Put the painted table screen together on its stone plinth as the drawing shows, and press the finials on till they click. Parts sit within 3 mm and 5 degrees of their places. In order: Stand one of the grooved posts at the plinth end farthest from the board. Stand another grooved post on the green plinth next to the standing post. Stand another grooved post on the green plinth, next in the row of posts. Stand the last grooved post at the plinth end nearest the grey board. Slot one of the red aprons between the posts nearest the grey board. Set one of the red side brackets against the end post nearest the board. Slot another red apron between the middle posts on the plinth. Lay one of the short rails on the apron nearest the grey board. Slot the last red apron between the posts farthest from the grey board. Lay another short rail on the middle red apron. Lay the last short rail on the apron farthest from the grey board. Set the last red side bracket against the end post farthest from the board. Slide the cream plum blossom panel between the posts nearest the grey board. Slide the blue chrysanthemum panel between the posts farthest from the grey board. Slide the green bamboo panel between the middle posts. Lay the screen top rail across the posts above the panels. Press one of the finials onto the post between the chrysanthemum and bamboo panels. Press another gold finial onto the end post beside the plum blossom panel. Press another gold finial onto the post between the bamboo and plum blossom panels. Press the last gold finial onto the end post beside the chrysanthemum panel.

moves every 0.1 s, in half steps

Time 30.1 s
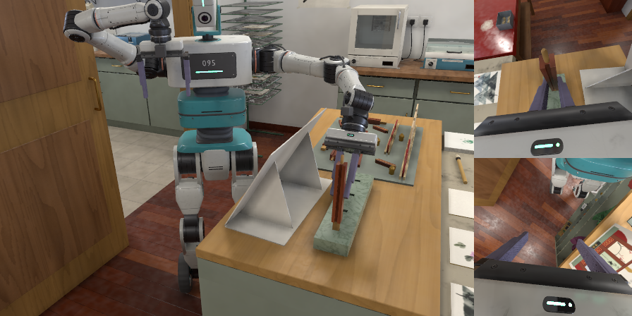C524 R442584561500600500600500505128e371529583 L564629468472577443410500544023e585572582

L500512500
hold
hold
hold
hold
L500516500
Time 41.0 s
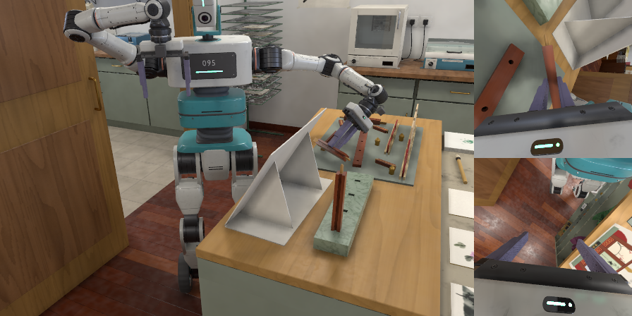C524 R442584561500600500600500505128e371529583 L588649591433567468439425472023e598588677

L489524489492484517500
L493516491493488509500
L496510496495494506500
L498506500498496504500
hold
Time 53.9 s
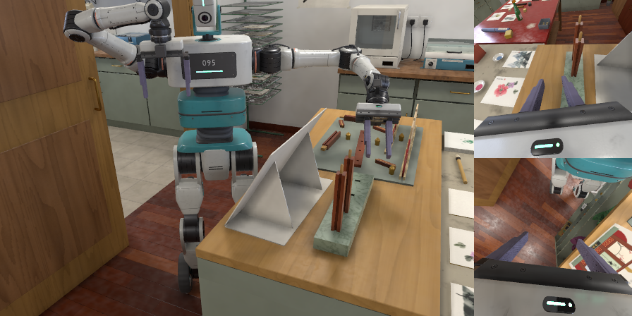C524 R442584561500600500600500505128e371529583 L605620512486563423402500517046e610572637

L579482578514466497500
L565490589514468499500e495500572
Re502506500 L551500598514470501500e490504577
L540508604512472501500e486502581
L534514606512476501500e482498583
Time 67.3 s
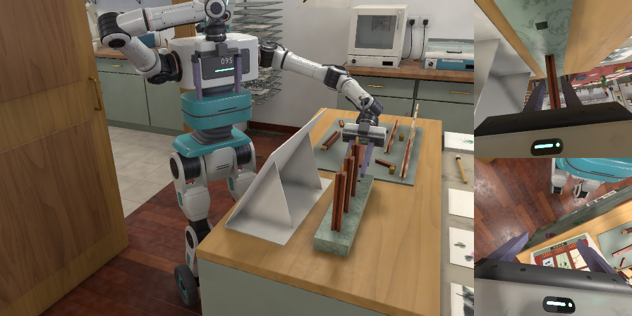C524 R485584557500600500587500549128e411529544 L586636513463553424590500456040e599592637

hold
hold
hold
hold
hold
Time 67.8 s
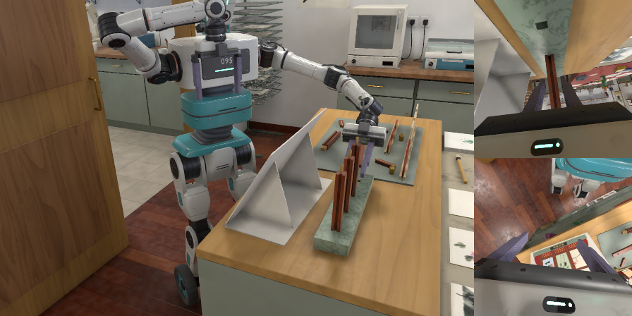C524 R485584557500600500587500549128e411529544 L586636513463553424590500456040e599592637

hold
L502498504
L513480529
L522460559500500500506
L510448577502500500500
L487446585504502498500
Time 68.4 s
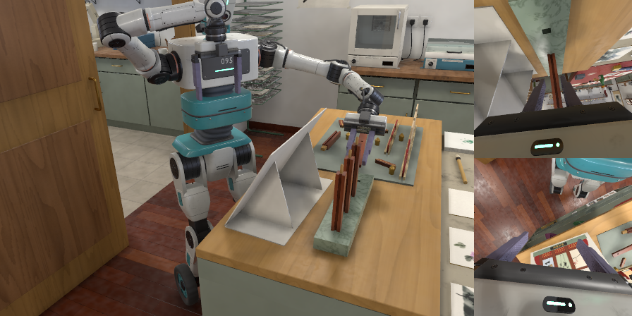C524 R485584557500600500587500549128e411529544 L589628524463554424590500456040e604587649

L473450590506504497500
L465454593508504497500
L466458595508504499500
L474462600508504499500
L487470605508504497500
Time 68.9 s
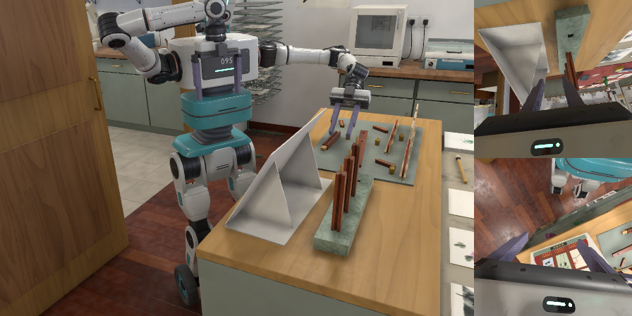C524 R485584557500600500587500549128e411529544 L582616550463559428589500454046e607577673

L501480607508504497500
L517494606508504497500
L534506602508504497500
L551520596508504497500
L559528592508504497500
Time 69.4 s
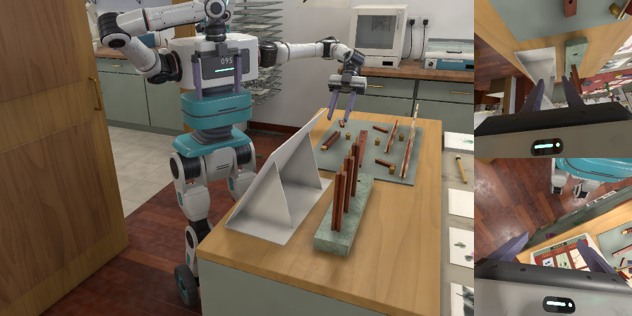C524 R484584557500600500587500549128e411529544 L588615578464566433588499452046e602572697

L557528592508504497500
L547524597508504497500
L534520602508502497500e464486563
L523516607506502497500e455490566
L511510608506502497500
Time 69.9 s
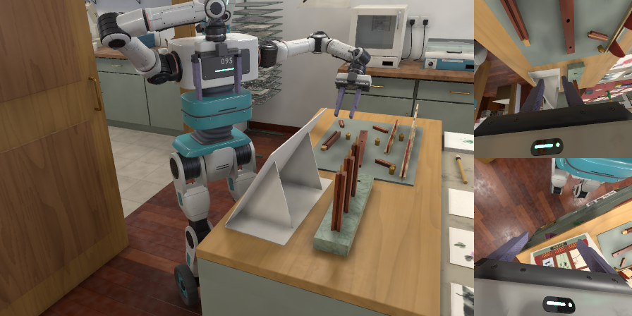C524 R485584557500600500587500549128e411529545 L599621602465570438587500450046e592568715

L499508608506502497500
L491514606506502497500
L484528595506502499500
L487560565e463498530
L493588533502502500500e493508505
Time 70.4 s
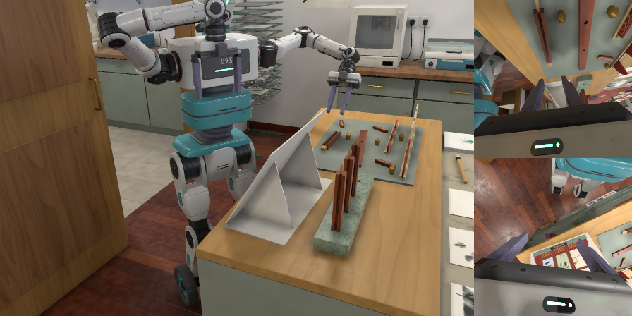C524 R484584557500600500587500549128e411529544 L597629631466574442586500449046e577564730

L499586514e509510495
L499570506
L500544502
L502524500
L502512500
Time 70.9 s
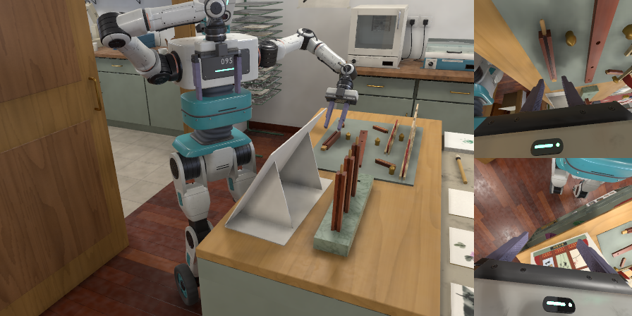C524 R485584557500600500587500549128e411529545 L597645633466574443586500449046e579566728

L500506500
hold
hold
L498526500
L496550500
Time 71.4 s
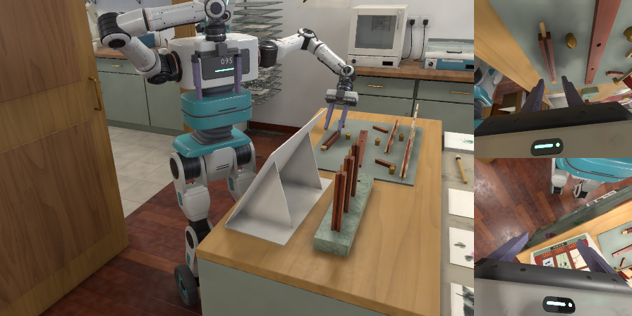C524 R484584557500600500587500549128e411529545 L597646633466574443586500449046e580566727

L498556500
L502548500500500498460
L502532502500502498460
L500514500500500500460
hold
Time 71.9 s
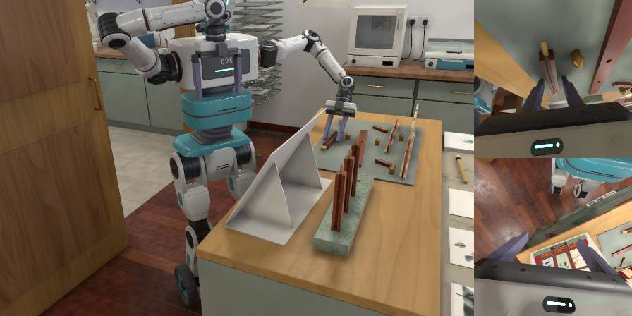C524 R485584557500600500587500549128e411529545 L597658633466574443586500448046e584568724

hold
L500500500500500500473
hold
hold
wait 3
L500464498502504498500e491498507
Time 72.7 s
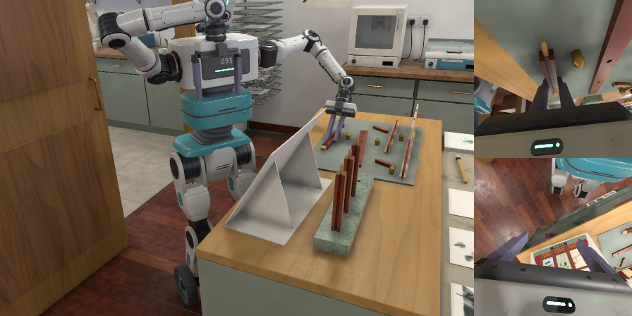C524 R485584557500600500587500549128e411529545 L597658633465575443585500448023e584568724

L499430492504510496500e484494515
L498440484509520495500
L497470474511528493500
L499488468513532489500
L499492468513534489500
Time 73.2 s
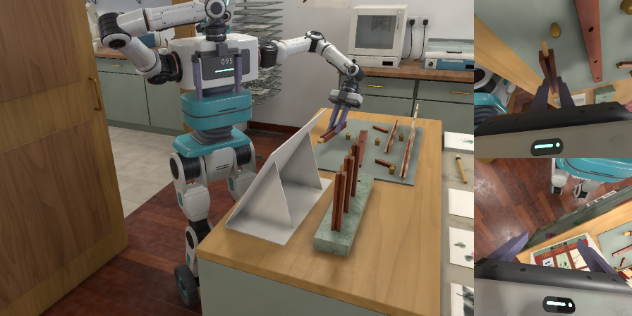C524 R485584557500600500587500549128e411529545 L596647627460582460571500430023e588568719

L497492468511534487500
L499492468509532487500
L501492468509532487500
L501492468508532485500
L501492466508532485500
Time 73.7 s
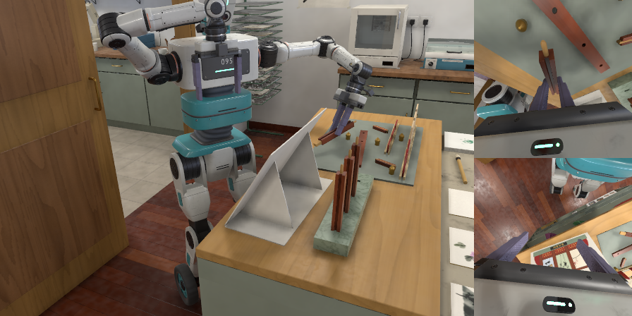C524 R485584557500600500587500549128e411529545 L596645618462590480545500411023e599572704

L501490466508534485500
L503490466506534482500
L503492468504532482500
L503492466504532484500
L503490466504534484500e516498443
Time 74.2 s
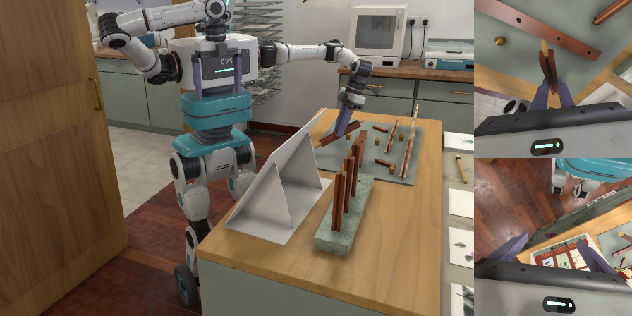C524 R485584557500600500587500549128e411529545 L597642609473596496514500401023e605574688

L504490464502534482500e511496447
L504490464500532482500e509498449
L504492464500532484500e507500452
L506490464498534484500e505498454
L506490462496534483500e504492462
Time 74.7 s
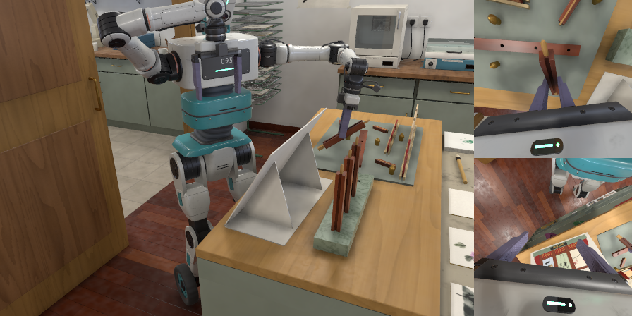C524 R485584557500600500587500549128e411529545 L599639599489599502482500402023e608574674

L504490462496532483500e502494464
L504490462496532483500
L504490460494534483500
L504488460492534483500
L504488460491532485500
